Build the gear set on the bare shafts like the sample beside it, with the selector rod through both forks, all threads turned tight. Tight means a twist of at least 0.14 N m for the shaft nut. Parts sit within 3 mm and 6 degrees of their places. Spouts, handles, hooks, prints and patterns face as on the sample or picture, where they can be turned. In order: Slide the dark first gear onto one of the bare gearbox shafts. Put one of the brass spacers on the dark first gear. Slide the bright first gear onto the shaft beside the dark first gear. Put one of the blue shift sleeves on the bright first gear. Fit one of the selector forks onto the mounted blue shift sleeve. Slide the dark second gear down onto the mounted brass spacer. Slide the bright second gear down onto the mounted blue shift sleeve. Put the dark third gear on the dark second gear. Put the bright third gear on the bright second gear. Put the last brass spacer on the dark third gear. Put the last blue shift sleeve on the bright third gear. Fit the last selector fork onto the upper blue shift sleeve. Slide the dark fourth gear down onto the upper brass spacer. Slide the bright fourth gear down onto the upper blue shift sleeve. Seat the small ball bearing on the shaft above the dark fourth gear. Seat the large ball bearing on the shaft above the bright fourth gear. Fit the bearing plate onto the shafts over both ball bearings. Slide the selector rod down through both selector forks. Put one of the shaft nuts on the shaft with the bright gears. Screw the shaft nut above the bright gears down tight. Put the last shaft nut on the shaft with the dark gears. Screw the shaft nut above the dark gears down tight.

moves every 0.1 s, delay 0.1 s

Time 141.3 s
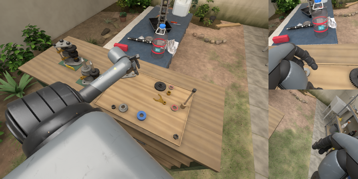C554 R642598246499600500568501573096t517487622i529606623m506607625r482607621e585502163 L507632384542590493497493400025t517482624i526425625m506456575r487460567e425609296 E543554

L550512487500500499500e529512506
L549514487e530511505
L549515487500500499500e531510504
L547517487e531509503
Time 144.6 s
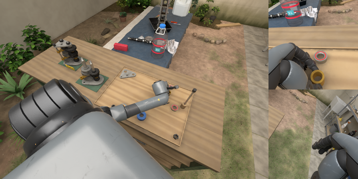C554 R642598246499600500568501573096t517487622i529606623m506607625r482607621e585501163 L560673370545589492499492400011t516473623i525434624m506456572r487460564e464619297 E543554

L500484500m500500497r500500497
L494475501500499500500m500500497r500500497
L483470503500497500500t505482495m500500497r500500497
L472469506500493500500
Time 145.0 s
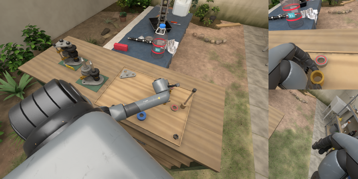C554 R642598246499600499568501573096t517487622i529606623m506607625r482607621e585501163 L559666370545589493499492400011t515473623i525435624m506456569r487460561e462619297 E543554

L462473508500489500500m500500497r500499498
L456477510500486500500e477500490
L454479510500485500500e478499490
L453480510500485500500m500499498r500499499e480500489
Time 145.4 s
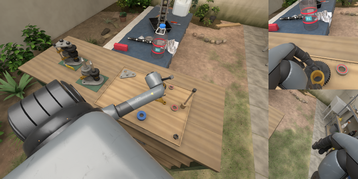C554 R642598246499600500568501573096t517487622i529606623m506607625r482607621e585502163 L544655373546589500515492401011t515473623i525435624m506456565r487459558e453620294 E543554

L453481510500485500500
L453481510500486500500
L453481510500486501500
L453482510500485501500
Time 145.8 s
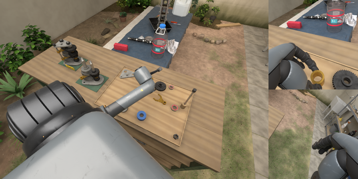C554 R642598246499600500568501573096t517487622i529606623m506607625r482607621e585502163 L523646378545589510536492407011t515473623i525435624m506455563r487458557e445620289 E543554

L454482510500485500500e488498494
L453482510500485500500e488497495
L453483510500485501500e491498496
L454483510500485501500e493498497
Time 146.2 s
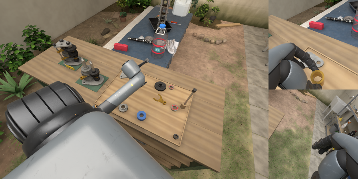C554 R642598246499600500568501573096t517487622i529606623m506607625r482607621e585502163 L502637383542589520556492417011t515473623i525435624m506455563r487458557e440619285 E543554

L454483510500486500500e494498499
L453483510500485500500t506481495r500499499e494498500
L453484510500485501500e495498502
L453484511500486501500e495497504
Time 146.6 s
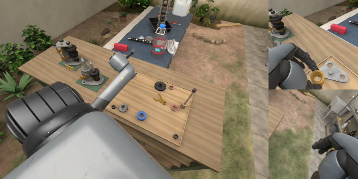C554 R642598246499600500568501573096t517487622i529606623m506607625r482607621e585502163 L481630387536589528573492432011t516473623i525435624m506455563r487458557e437618284 E543554

L452484511500485500500e495497506
L453485510500485500500e496497507
L453486510500486501500e496496509
L452487510500485501500e495495510
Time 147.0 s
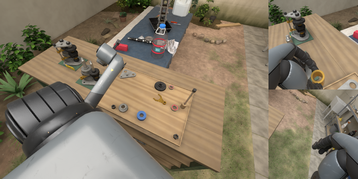C554 R642598246499600500568501573096t517487622i529606623m506607625r482607621e585502163 L460623392529589536586492450011t517473623i525434624m506455563r486457556e435617286 E543554

L453488511500485500500e495495512
L453490511500486500500
L454493510500486501500
L462499508500489501500
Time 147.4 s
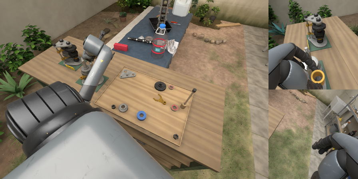C554 R642598246499600500568501573096t517487622i529606623m506607625r482607621e585502163 L438618397521589541595491470011t517473623i525434624m506455563r486457556e433615291 E543554

L474506505
L485507503
hold
hold
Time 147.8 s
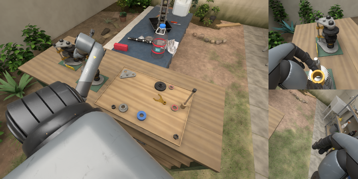C554 R642598246499600500568501573096t517487622i529606623m506607625r482607621e585502163 L425619400516589542598492480011t517473623i525434624m506455563r486457556e431614293 E543554

hold
L500500500
L500503499
L500509497
